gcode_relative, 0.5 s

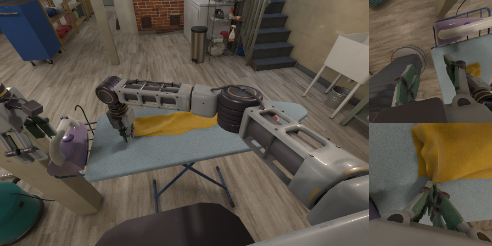R 589 119 919, -1 -1 -100, -41 -91 1, 2. L 437 302 1110, 1 0 -100, 100 4 1, 70. Camera 106 -15 1446, 69 -16 -71, -22 -98 0

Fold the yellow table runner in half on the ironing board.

T1 G91 G1 X2.0 Y0.2 Z-4.0 A10.1 B-3.8 C3.2 S1.8
